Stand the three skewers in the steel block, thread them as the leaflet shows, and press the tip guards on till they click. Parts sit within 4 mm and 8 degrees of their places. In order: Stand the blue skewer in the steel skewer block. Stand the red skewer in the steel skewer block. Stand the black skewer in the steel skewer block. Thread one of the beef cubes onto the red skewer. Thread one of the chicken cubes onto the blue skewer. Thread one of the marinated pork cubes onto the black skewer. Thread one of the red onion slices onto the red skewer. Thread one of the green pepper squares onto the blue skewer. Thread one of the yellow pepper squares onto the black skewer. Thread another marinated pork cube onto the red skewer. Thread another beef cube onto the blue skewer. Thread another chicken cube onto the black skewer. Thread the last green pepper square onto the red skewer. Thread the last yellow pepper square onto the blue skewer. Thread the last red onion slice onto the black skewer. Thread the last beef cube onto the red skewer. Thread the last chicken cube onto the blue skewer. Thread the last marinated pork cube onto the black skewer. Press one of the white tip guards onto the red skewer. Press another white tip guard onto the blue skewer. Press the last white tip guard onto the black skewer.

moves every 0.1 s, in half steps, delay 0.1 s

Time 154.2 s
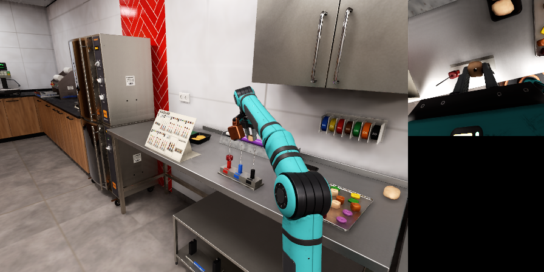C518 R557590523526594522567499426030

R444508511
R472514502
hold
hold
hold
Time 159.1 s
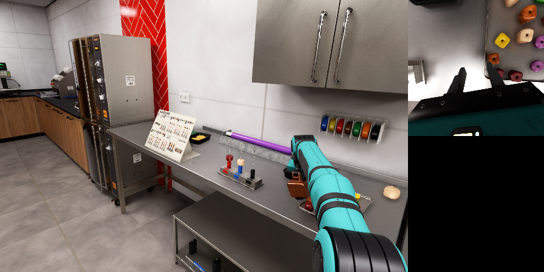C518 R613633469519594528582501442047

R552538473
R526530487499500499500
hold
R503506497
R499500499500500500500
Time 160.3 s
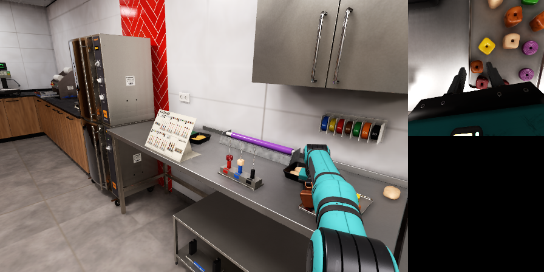C518 R620640466520594527580500440047

R500544497
R500538497
R499524499
R499512499
hold
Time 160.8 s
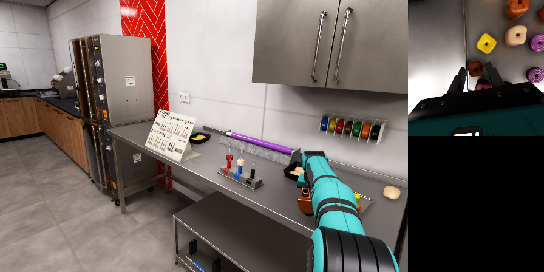C518 R620647466521594527578500437047

hold
R499498499500500500480
hold
hold
R500498497500500500492
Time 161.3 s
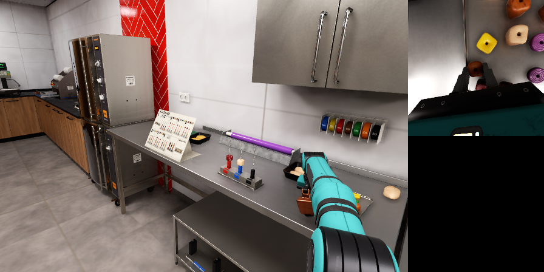C518 R620647466521594526578500437030

hold
hold
hold
R499498499501500499505
hold
hold
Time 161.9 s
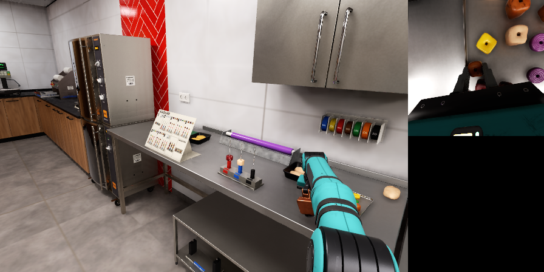C518 R620647465522594527578500437030

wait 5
R497498500
hold
hold
hold
hold
R497484500
R494466503
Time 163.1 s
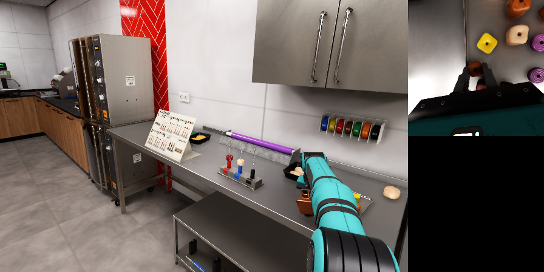C518 R620647466522594527578500437030

R478434515500502500500
R458406530
R428388553500504500500
R405384573
R386384588500504500500
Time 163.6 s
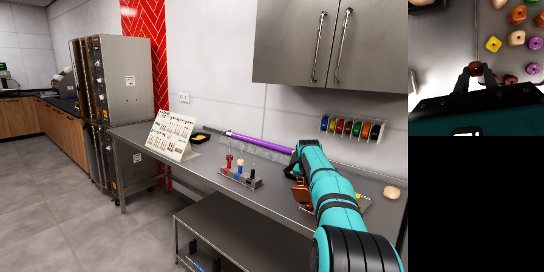C518 R614634471522594526577499436030

R376384595501504501500
R372386597501504501500
R371384597501504501500
R372386598502504501500
R371386600502506501500
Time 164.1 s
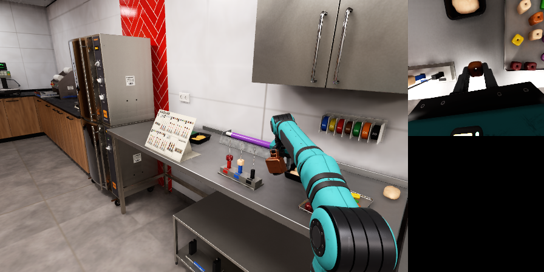C518 R592613488523594525575499434030

R375390601
R380394595500506500500
R397408578
R414428558502504501500
R440460536
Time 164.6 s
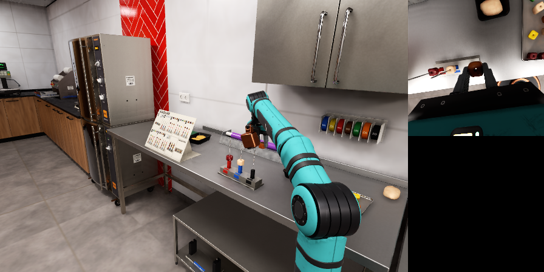C518 R568592507524594524573499431030

R462488518
R481504508
hold
hold
hold
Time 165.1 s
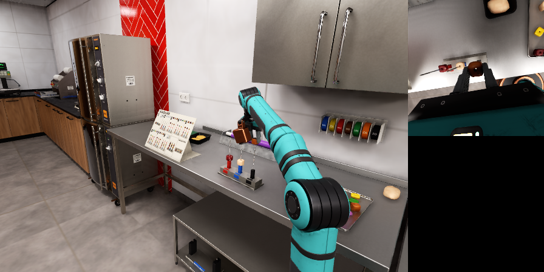C518 R563591510523594525572500431030

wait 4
R499496494
hold
hold
R500504497
R500512497
R500522497
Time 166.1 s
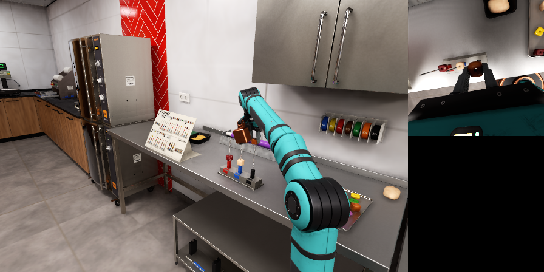C518 R563592510523594525572500431030

R499534494
R498556496
R498582496
R500606497
R500624497
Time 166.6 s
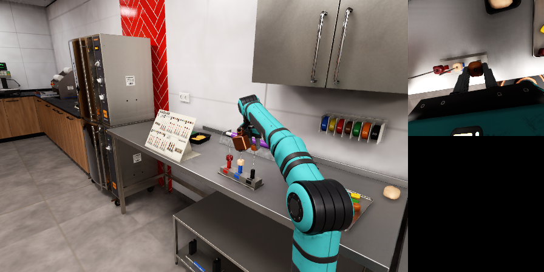C518 R563604510524594525572500431030

R501624496
R498616496
R499590494
R499562494
R499534494500500500500
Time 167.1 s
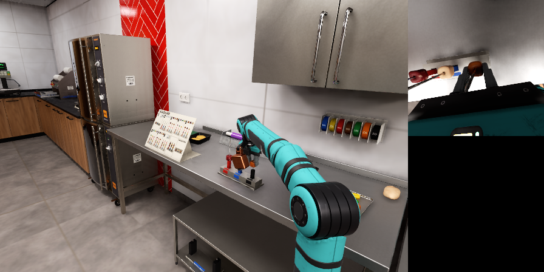C518 R563623510524594525572500431030

R500514497
hold
hold
hold
hold
R500498497500500500518
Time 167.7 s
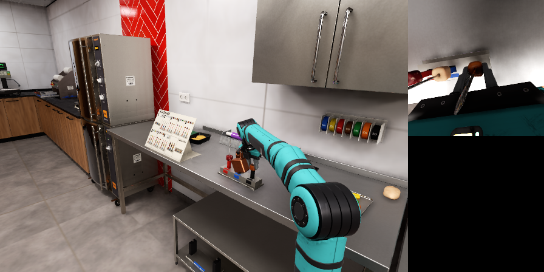C518 R563626510524594525572500431030

hold
hold
hold
R495494491
R486488482
R479482458501504498500
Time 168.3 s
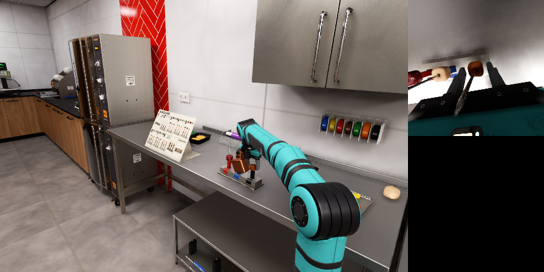C518 R563627510524594525572500431048

R479476427501512498500
R497480394501524498500
R526490367501538498500
R569500358501552498500
R609506363501566498500
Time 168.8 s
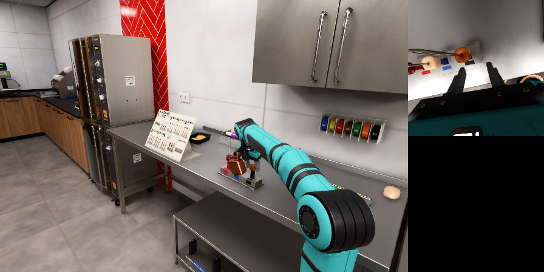C518 R562624497527594523565500424048

R641508381501576498500
R659510402500584500500
R671510417498586499500
R678512426498586498500
R680512428498586498500
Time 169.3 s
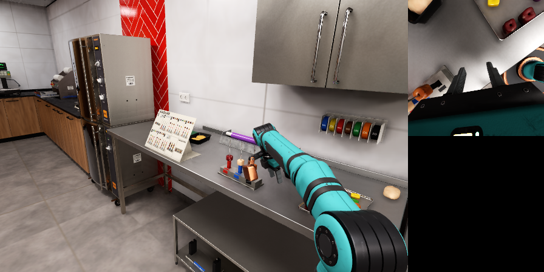C518 R586626475534594509524501403048

R679514427500584496500
R679516426500584496500
R677518424499582496500
R675520424499582496500
R673522422499580498500
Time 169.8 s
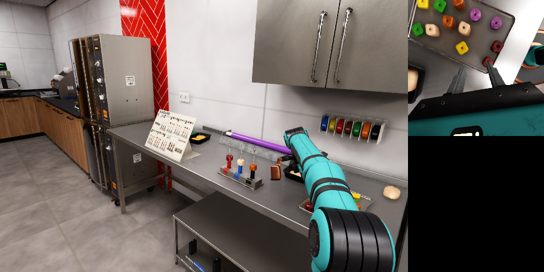C518 R619629462535593490471500404048

R659526426499574498500
R639530434499562498500
R604534450497548497500
R568538467497530497500
R538534481
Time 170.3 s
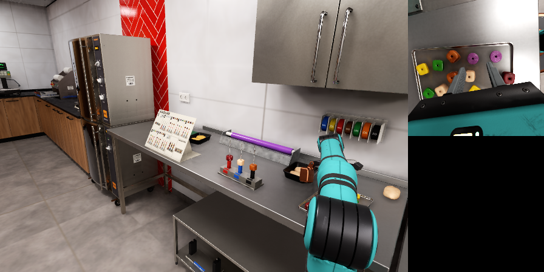C518 R649635449526593474430500429048

hold
hold
hold
hold
R499508497
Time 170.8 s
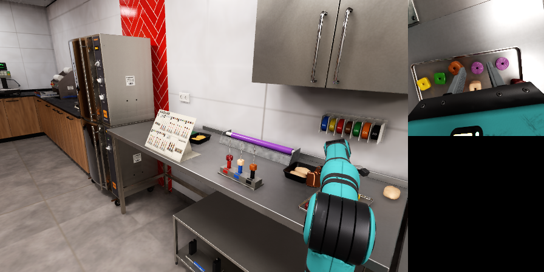C518 R652639448526593472427500432048

R499520497
R499540497
R498554499
R498554499
R498544499
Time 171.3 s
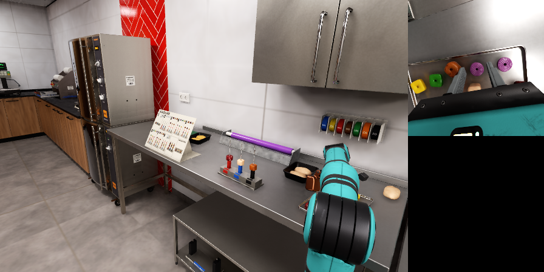C518 R652646448526593472427500432048

R499526497
R499512497
hold
hold
R499498497502502501483
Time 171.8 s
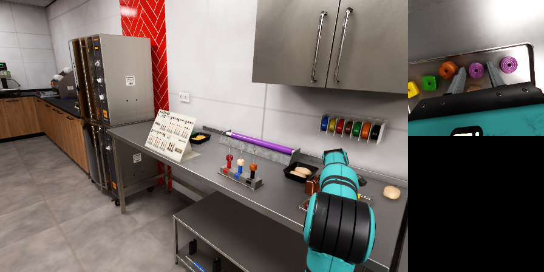C518 R652649448526593472427500432048

hold
hold
R498498499500500500494
hold
hold
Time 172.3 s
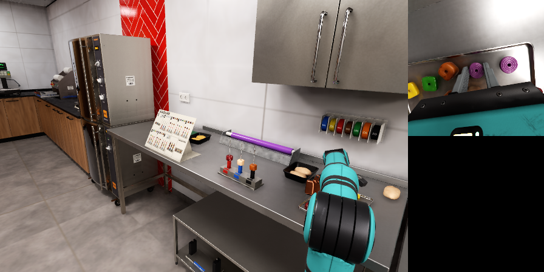C518 R652649448525593472426500432033

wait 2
R498484499
R494466501501496498500
R482434512501486498500
R467408528501472498500
R439390552500452500500
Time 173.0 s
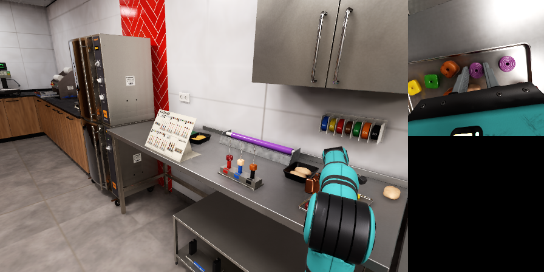C518 R651644449527593474429500430033

R415384573500434500500
R397384591500422500500
R386384598500414500500
R382386602500412500500
R378388603500412500500
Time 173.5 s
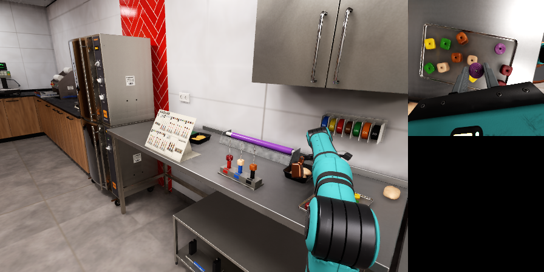C518 R637625461535593485460500408033

R375394605500416500500
R370400607501420502500
R366410611500424502500
R361418614500426502500
R359426614502432500500
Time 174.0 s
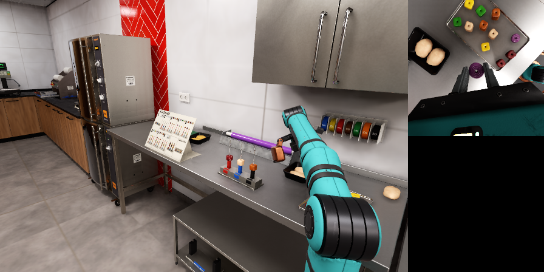C518 R611605484537593506517499402033

R356434614502436500500
R352442616502442500500
R348452617502448500500
R346462616502458501500
R346472615502464501500
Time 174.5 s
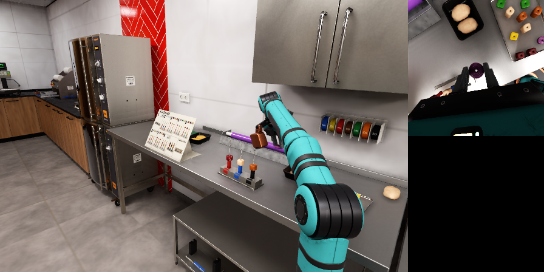C518 R585593505532593520554500416033

R344478612500472500500
R342484612500478500500
R342488610500484500500
R345492607
R361498594
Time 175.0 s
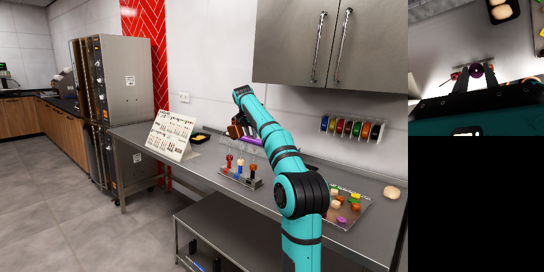C518 R559589524529593524566499425033

R383506576502498501500
R417518553
R450526531
R476522515
hold
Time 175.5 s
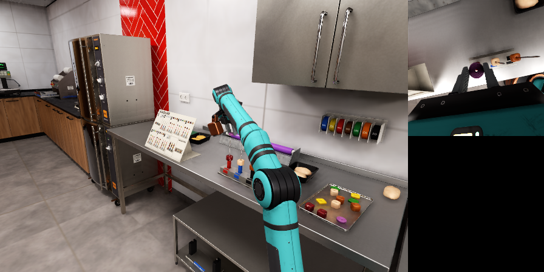C518 R537592539528593525568500426033

hold
hold
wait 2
R499500497
R499504497
R499510497
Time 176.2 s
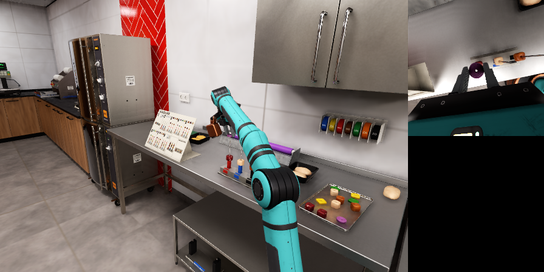C518 R537593540528593526568500427033

R501518496
R501532496
R499550497
R499578497
R499600497
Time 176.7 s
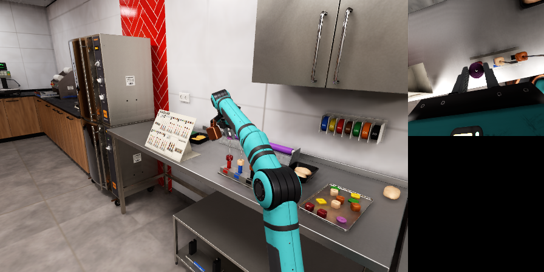C518 R537599540528593526568500426033

R499610497
R499606494
R498586496
R498560496
R499532494
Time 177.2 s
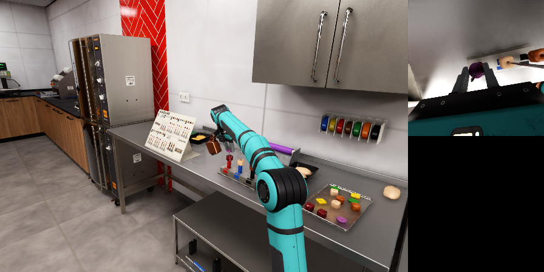C518 R537618540528593526568500426033

R501514496
hold
hold
hold
hold
